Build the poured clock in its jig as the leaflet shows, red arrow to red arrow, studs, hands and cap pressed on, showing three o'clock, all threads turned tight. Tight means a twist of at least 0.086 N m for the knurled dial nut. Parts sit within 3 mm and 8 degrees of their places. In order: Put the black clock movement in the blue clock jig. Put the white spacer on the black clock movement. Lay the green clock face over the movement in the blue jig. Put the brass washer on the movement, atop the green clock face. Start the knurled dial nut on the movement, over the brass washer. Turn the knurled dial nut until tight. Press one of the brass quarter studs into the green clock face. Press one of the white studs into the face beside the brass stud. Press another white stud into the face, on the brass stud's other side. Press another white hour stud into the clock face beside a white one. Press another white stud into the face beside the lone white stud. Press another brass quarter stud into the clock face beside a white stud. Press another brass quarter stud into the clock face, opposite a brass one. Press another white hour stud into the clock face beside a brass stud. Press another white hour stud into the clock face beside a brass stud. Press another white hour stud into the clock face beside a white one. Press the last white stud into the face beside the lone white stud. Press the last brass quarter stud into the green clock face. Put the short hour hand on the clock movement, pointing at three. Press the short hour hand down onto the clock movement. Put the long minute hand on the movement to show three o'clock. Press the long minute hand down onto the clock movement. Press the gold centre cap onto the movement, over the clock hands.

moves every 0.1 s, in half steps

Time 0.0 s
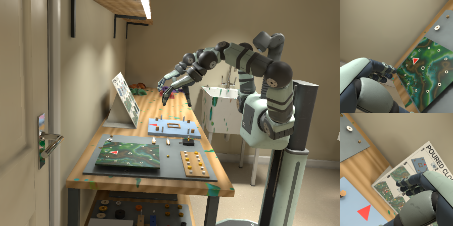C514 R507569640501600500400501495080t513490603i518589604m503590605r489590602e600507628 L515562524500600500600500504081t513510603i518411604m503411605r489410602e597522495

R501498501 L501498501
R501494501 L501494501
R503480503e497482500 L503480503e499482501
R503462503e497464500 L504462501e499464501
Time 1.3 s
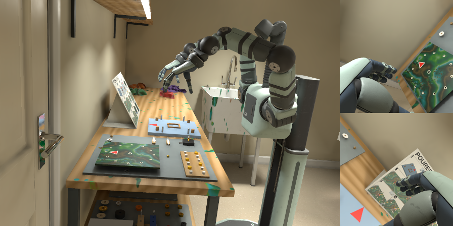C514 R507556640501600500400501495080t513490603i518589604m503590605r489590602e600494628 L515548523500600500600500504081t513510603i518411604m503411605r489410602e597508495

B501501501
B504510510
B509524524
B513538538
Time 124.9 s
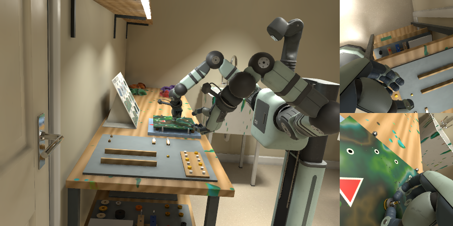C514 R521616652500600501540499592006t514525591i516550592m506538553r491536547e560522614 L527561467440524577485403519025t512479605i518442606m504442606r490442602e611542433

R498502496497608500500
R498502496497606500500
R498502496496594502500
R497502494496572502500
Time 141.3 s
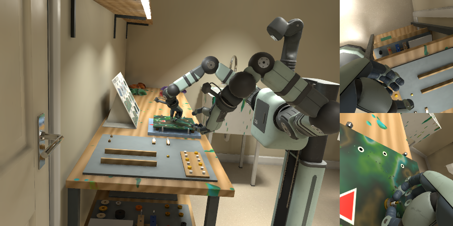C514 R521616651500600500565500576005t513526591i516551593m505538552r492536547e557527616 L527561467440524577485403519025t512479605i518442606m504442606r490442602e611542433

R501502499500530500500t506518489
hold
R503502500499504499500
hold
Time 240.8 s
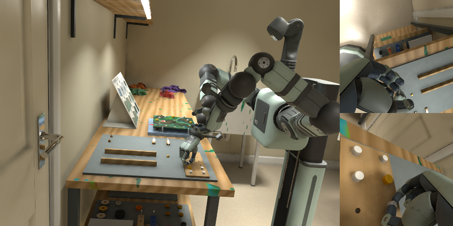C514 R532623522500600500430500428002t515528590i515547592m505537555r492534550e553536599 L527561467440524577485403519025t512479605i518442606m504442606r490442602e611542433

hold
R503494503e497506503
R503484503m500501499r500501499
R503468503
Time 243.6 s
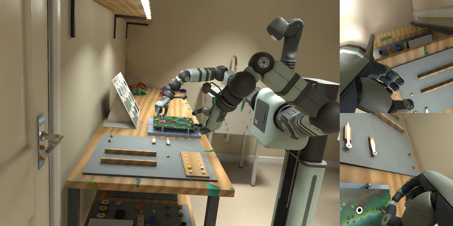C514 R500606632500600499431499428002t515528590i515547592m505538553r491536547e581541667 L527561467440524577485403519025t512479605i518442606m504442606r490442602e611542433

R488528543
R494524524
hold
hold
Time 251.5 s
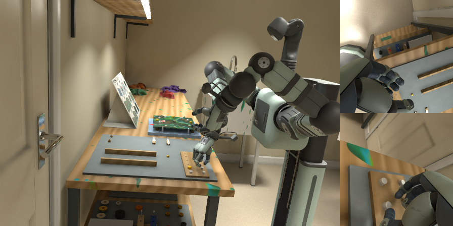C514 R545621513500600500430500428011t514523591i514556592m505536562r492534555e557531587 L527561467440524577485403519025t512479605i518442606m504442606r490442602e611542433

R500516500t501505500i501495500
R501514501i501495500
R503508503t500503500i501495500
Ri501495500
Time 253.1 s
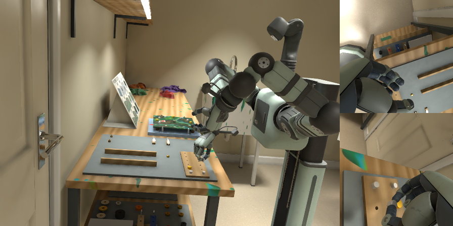C514 R545613514500600500430500428001t515528590i515547592m506536555r492534550e558528589 L527561467440524577485403519025t512479605i518442606m504442606r490442602e611542433

R500434562
R499456588
R498480603m500501499r500501499e501488600
R497494608e501502606
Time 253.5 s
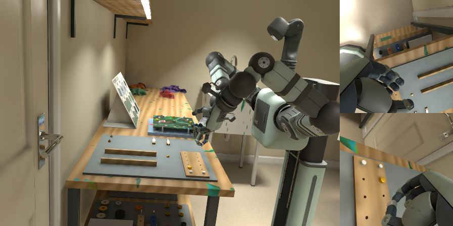C514 R544605534500600499430500428002t515528590i515547592m506537553r492534548e560521608 L527561467440524577485403519025t512479605i518442606m504442606r490442602e611542433

R497498608e508506607
R498500609
R498500609i501493497r500501499
R498500609
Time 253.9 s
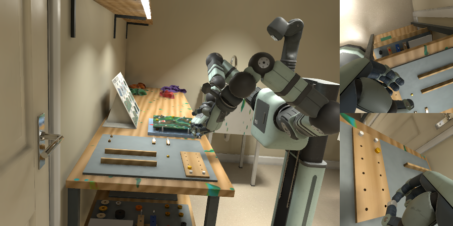C514 R543605558500600499430500428002t515527590i515547592m506537553r492535547e564523634 L527561467440524577485403519025t512479605i518442606m504442606r490442602e611542433

R497498608
R497498608e557542613
R498500609e566552609
R498500609e577556600
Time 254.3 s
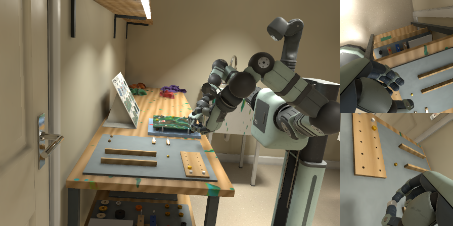C514 R542605578500600499430500428002t515527590i515547592m506537553r492536547e577532659 L527561467440524577485403519025t512479605i518442606m504442606r490442602e611542433

R498498609
R498498609
R497500608
R497500608
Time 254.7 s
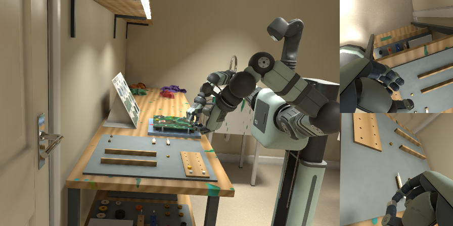C514 R542605602500600499430499428002t515527590i515547592m506537553r492536547e596547676 L527561467440524577485403519025t512479605i518442606m504442606r490442602e611542433

R497500608
R500500608
R498502606
R498508598
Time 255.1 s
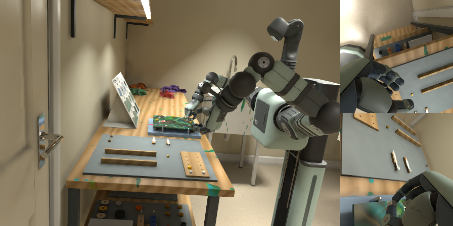C514 R541606628500600499431499428002t515527590i515547592m506537553r492536547e610562682 L527561467440524577485403519025t512479605i518442606m504442606r490442602e610542433

R500514584
R500524559
R499530537
R501520517
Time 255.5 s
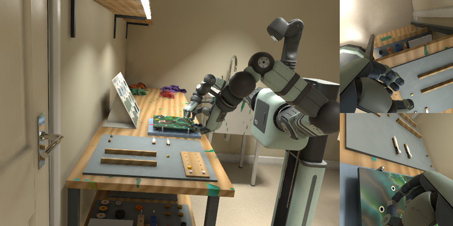C514 R540611640500600499430500428002t515527590i515547592m506537553r492536547e615569682 L527561467440524577485403519025t512479605i518442606m504442606r490442602e610542433

hold
hold
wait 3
R501498499
hold
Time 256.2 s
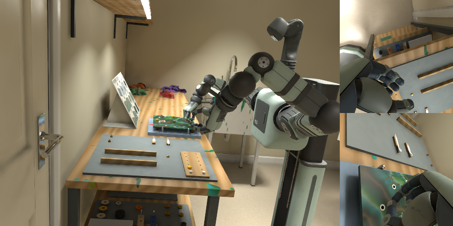C514 R540611640500600500430500428002t515527590i515547592m506537553r492536547e615569682 L527561467440524577485403519025t512479605i518442606m504442606r490442602e610542433

hold
hold
R501504499501500499500
R501510499
R501514501
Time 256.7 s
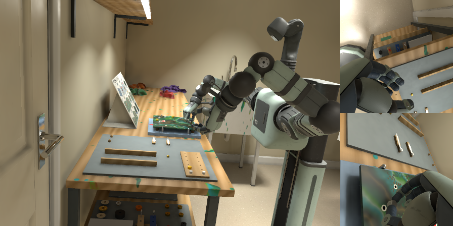C514 R540613640501600500430501428002t515527590i515547592m506537553r492536547e615569682 L527561467440524577485403519025t512479605i518442606m504442606r490442602e610542433

R501514501
R503510500
R503506500
R503504500t500506498i501493496r500501500
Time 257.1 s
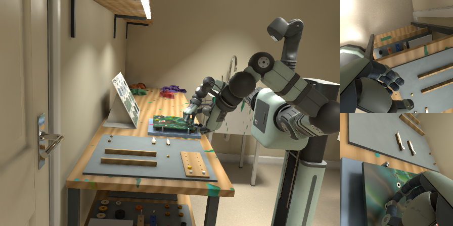C514 R540615640501600500430501428002t515527590i515547592m506537553r492536547e615570682 L527561467440524577485403519025t512479605i518442606m504442606r490442602e610542433

hold
hold
Rt501508497i502491495
R503504500t502515492i503485489m500500501r500499501
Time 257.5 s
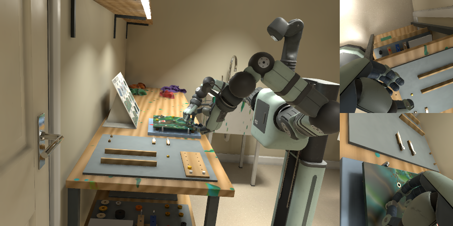C514 R540615640501600500430501428002t514527590i516547592m506537553r492537547e615570682 L527561467440524577485403519025t512479605i518442606m504442606r490442602e610542433

R503508500t503522487i505480484
R504512501i504479483
R504516501t504523487m500500499
R504520501t504523486i505479483r500501499
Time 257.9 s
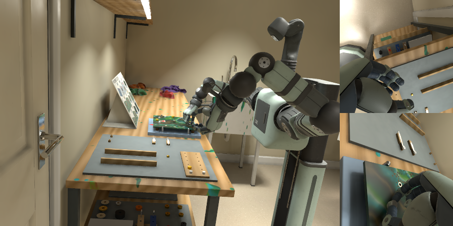C514 R540616640500600500430500428002t514528590i516547592m506537553r492536548e616570682 L527561467440524577485403519025t512479605i518442606m504442606r490442602e610542433

hold
hold
R503506500
R501500501
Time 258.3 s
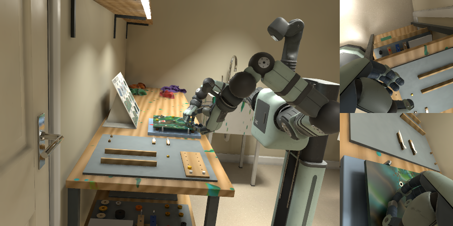C514 R540616640500600500430501428002t513528590i515547592m506537553r492537547e616570682 L527561467440524577485403519025t512479605i518442606m504442606r490442602e610542433

hold
R501500501
hold
hold
R501498501t502512494i502488493
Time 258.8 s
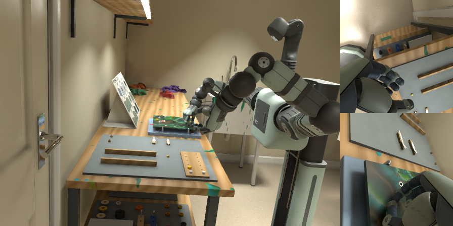C514 R540616640501600500430501428001t514528590i516547592m506537553r492537547e616570682 L527561467440524577485403519025t512479605i518442606m504442606r490442602e610542433

Rt500499500i500499500
R503496500i499500500
R503492497i499501500
R502472491t500499500i500501500
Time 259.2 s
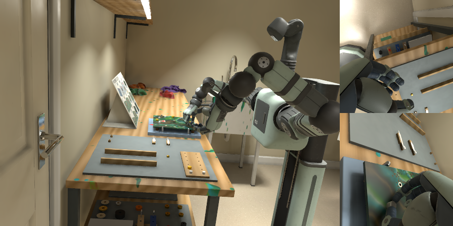C514 R540615639501600500430501428003t513526591i515548592m506537553r492537547e615570682 L527561467440524577485403519025t512479605i518442606m504442606r490442602e610542433

R503452479t500501499i500500499
R503452446t500498500i499505500m500499503r500499503
R504460415t500495500i499508499m500499506r500499504
R505476399m500500507r500499504
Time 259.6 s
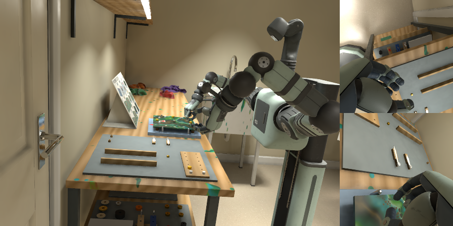C514 R541605626501600501430501428009t513523590i515554592m506536557r492536550e611563682 L527561467440524577485403519025t512479605i518442606m504442606r490442602e610542433

R505490394t501498500m500500505r500499504
R506498392m500500504r500499504
R506500392r500499504
R506500392e420432454
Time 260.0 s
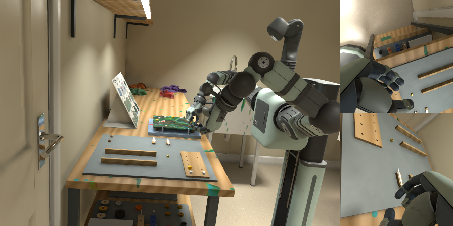C514 R542605602501600501430502428011t514522590i514556591m506536562r492534555e598546676 L527561467440524577485403519025t512479605i518442606m504442606r490442602e610542433

R505498391
R505498391
R506500392
R506500392
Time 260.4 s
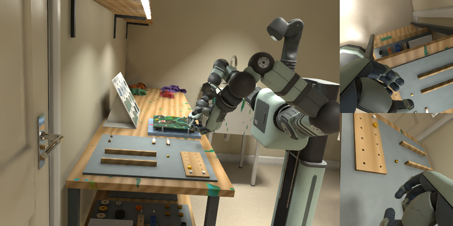C514 R543605578501600501430502428011t514522590i514556591m506536562r492534555e579531660 L527561467440524577485403519025t512479605i518442606m504442606r490442602e611542433

R506498392e427460396
R506498392
R506498392499500501500
R508498393
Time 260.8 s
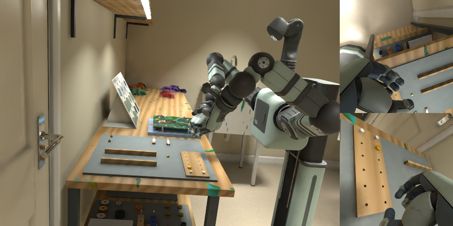C514 R544605554501600501430501428011t514522590i514556591m506536562r492534555e565523635 L527561467440524577485403519025t512479605i518442606m504442606r490442602e611542433

R506500395
R506500395499498501500
R506498395e485504395
R506498395
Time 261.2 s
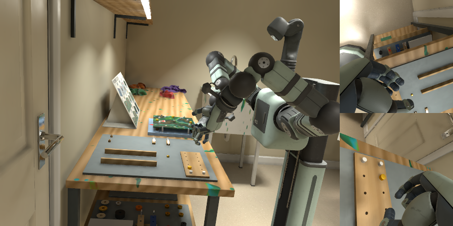C514 R545605530501600501431501428011t514522590i514556591m506536562r492534555e561520610 L527561467440524577485403519025t512479605i518442606m504442606r490442602e611542433

R506500395
R506510401499500501500
R506522411
R504536433
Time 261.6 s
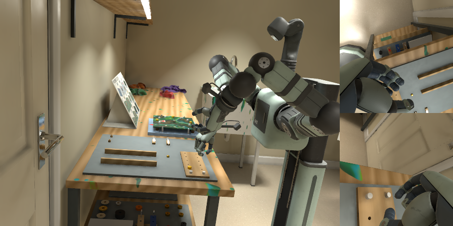C514 R546609508501600501431501428011t514522590i514556591m506536562r492534555e562524588 L527561466440524577485403519025t512479605i518442606m504442606r490442602e611542433

R502546456
R503550476
R502548489
R503530497499500501500e491528489
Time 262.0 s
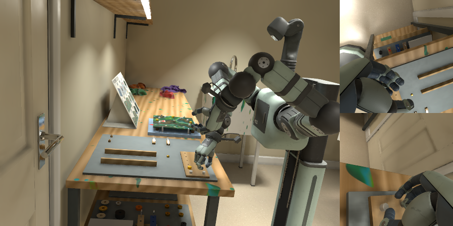C514 R546619503500600501431501428011t514522590i514556591m506536562r492534555e561531579 L527561467440524577485403519025t512479605i518442606m504442606r490442602e611542433

hold
hold
hold
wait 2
R500500503
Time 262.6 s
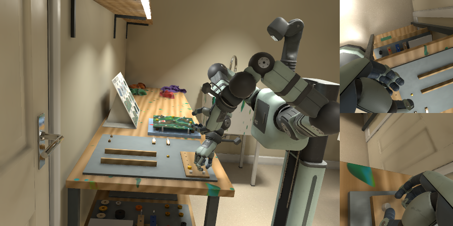C514 R546620503500600500431500428011t514522590i514556591m506536562r492534555e560533579 L527561467440524577485403519025t512479605i518442606m504442606r490442602e611542433

R500500506
hold
hold
hold
R501506501
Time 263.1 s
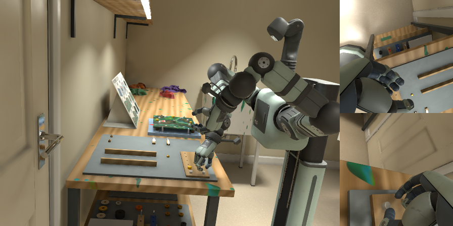C514 R545620503500600500431500428011t514522590i514556591m506536562r492534555e560533579 L527561467440524577485403519025t512479605i518442606m504442606r490442602e611542433

R503514500t500502500i500499500
R503516500t500505500i500495500
R501512501
R501506501i500495500
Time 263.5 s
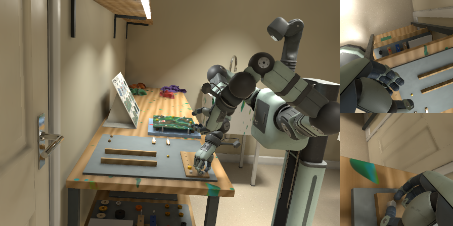C514 R546623503500600500431500428005t514527590i515552591m506536562r492534555e560535578 L527561467440524577485403519025t512479605i518442606m504442606r490442602e611542433

Ri500495500
Rt500501500i500495500
Rt500496500i501495500
Rt500499499i500499499
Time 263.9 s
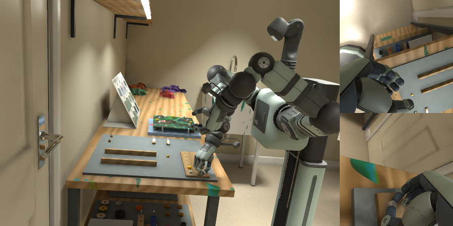C514 R546623503500600500431500428004t514525591i515547592m506536562r492534555e560535578 L527561467440524577485403519025t512479605i518442606m504442606r490442602e611542433

Rt501503498i501498498m500500499r500500499
Rt501506498i501496497m500500497r500500497
hold
Rt500506498i501494497m500500497
